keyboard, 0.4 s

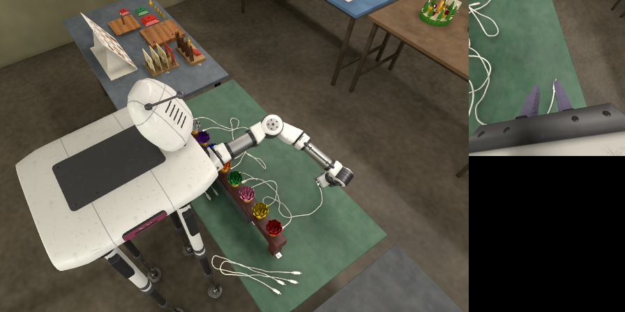R 383 1329 793, -18 84 51, 85 -12 51, 29. Base. Camera 2248, -2 82 57, 100 2 0

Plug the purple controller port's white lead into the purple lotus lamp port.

> d28 f28 s18 i6 e11 j7
